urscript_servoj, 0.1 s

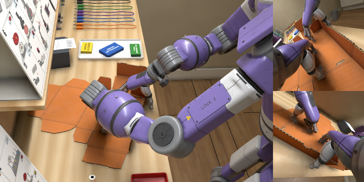R joints 40 26 -55 112 2 -82 58, 417 -55 18, -2 -1 -100, 100 2 -2, 89, tips 15 -5 124, 21 98 126, 4 101 124, -12 99 122. L joints 59 23 -50 72 74 -67 -63, 481 54 0, 1 3 -100, -1 100 3, 33, tips 16 -13 108, 16 -78 107, 6 -44 74, -10 -40 66. Torso joints 482. Base. Camera 176 978 909, 18 -76 -62, -97 -26 4
servoj([0.6958, 0.4622, -0.9626, 1.9563, 0.0397, -1.4245, 1.0056]) # right
rq_move(19) # right
set_thumb([0.015, -0.005, 0.124]) # right
set_index([0.021, 0.098, 0.126]) # right
set_middle([0.004, 0.101, 0.124]) # right
set_ring([-0.012, 0.099, 0.122]) # right
servoj([1.0210, 0.4080, -0.8796, 1.2614, 1.2928, -1.1767, -1.1011]) # left
rq_move(168) # left
set_thumb([0.016, -0.013, 0.108]) # left
set_index([0.016, -0.078, 0.107]) # left
set_middle([0.006, -0.044, 0.074]) # left
set_ring([-0.010, -0.040, 0.066]) # left
set_torso([0.482])
set_base([0.000, 0.000, 0.0000])

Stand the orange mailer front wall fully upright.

servoj([0.7053, 0.4521, -0.9585, 1.9160, 0.0988, -1.4329, 0.9847]) # right
rq_move(60) # right
set_thumb([0.015, -0.004, 0.124]) # right
set_index([0.021, 0.096, 0.126]) # right
set_middle([0.005, 0.092, 0.128]) # right
servoj([1.0131, 0.4094, -0.8748, 1.2510, 1.2965, -1.1773, -1.1042]) # left
rq_move(158) # left
set_thumb([0.018, -0.009, 0.107]) # left
set_index([0.014, -0.079, 0.112]) # left
set_middle([0.006, -0.044, 0.075]) # left
set_torso([0.480])
set_base([0.000, 0.000, -0.0001])
